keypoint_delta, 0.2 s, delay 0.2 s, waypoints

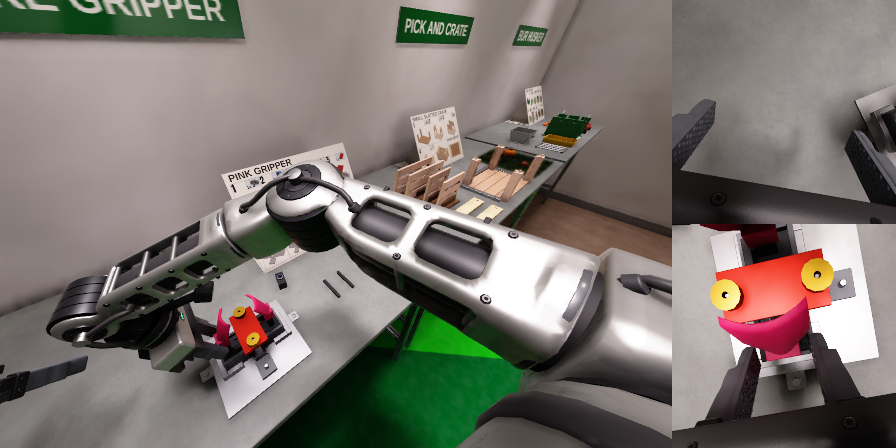R -229 437 200, 28 93 24, 64 0 -77, 43. L -426 349 121, -6 81 58, 100 0 9, 110. Base. Camera 525, 0 61 79, 100 0 0

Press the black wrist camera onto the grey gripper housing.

R500494499493500511507500492 L500500500501499500501500500 B500500500
